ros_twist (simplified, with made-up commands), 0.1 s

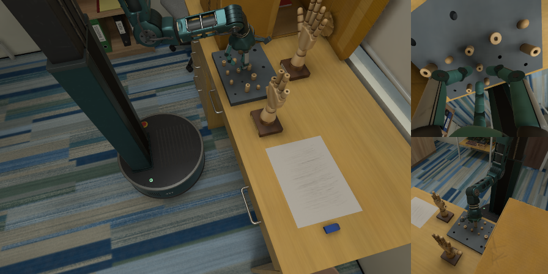R 444 -9 826, 0 0 -100, -81 -59 0, 31, tips 0 -24 152, 20 12 152, -20 12 152. Base. Camera 163 -687 1512, 8 48 -87, 97 -23 -3

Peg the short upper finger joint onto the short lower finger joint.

twist: {linear: {x: -0.003, y: 0.000, z: -0.097}, angular: {x: 0.00, y: 0.00, z: 0.00}}
gripper: {position: 0.022}
thumb: {thumb_x: 0.000, thumb_y: 0.000, thumb_z: 0.000}
index: {index_x: 0.000, index_y: 0.000, index_z: 0.000}
middle: {middle_x: 0.000, middle_y: 0.000, middle_z: 0.000}
cmd_vel: {linear: {x: 0.000, y: 0.000}, angular: {z: 0.00}}
